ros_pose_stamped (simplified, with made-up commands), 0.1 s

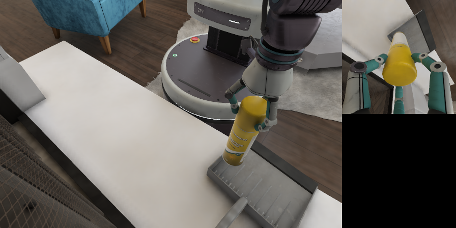R 396 274 283, 1 0 -100, -34 94 0, 49, tips 0 -30 122, 28 16 122, -28 16 122. Camera 689 322 597, -47 -43 -77, -64 77 -4
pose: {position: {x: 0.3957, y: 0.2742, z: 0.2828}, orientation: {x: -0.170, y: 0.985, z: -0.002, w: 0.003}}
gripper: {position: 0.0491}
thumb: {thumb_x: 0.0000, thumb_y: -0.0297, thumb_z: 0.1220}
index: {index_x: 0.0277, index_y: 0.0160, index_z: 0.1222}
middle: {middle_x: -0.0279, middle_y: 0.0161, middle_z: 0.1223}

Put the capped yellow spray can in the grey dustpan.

pose: {position: {x: 0.3863, y: 0.3271, z: 0.2793}, orientation: {x: -0.219, y: 0.976, z: 0.000, w: 0.005}}
gripper: {position: 0.0341}
thumb: {thumb_x: 0.0000, thumb_y: -0.0004, thumb_z: 0.1082}
index: {index_x: -0.0094, index_y: -0.0053, index_z: 0.0982}
middle: {middle_x: 0.0103, middle_y: -0.0040, middle_z: 0.0983}
